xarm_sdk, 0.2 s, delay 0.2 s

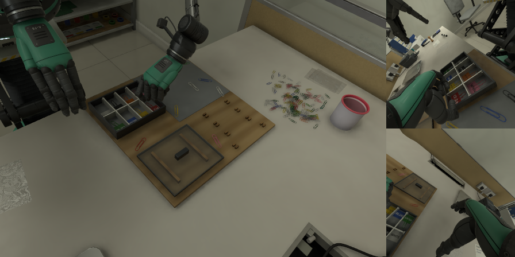R 430 9 207, 0 0 -100, 100 0 0, 96, tips 15 -12 123, 21 106 124, 4 106 125, -13 107 122, -28 104 102. L 421 235 57, 1 -5 -100, -6 100 -5, 17, tips 17 -25 106, 17 -69 108, 6 -44 73, -10 -40 63, -21 -39 58. Camera 892 -104 609, -43 49 -75, 64 76 13
right.set_servo_cartesian([430.4, 9.4, 207.1, -179.9, -0.1, 90.0])
right.set_gripper_position(850)
right.move_thumb(14.9, -12.0, 123.1)
right.move_index(21.1, 105.6, 124.2)
right.move_middle(3.9, 106.3, 125.3)
right.move_ring(-12.6, 106.7, 121.6)
right.move_little(-28.2, 104.3, 102.2)
left.set_servo_cartesian([420.7, 234.5, 57.0, -177.4, 0.2, -176.5])
left.set_gripper_position(148)
left.move_thumb(16.6, -24.9, 106.5)
left.move_index(17.0, -69.3, 107.5)
left.move_middle(5.8, -43.8, 73.2)
left.move_ring(-9.6, -40.5, 62.8)
left.move_little(-21.2, -39.4, 58.4)

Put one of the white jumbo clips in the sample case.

right.set_servo_cartesian([430.5, 9.2, 207.1, -180.0, 0.0, 90.0])
left.set_servo_cartesian([411.6, 351.1, 46.0, -178.2, -0.2, -179.6])
left.move_thumb(16.5, -24.4, 106.4)
left.move_index(16.6, -69.2, 107.4)
left.move_middle(6.0, -43.5, 74.4)
left.move_ring(-9.6, -40.5, 65.5)
left.move_little(-21.1, -39.5, 59.2)
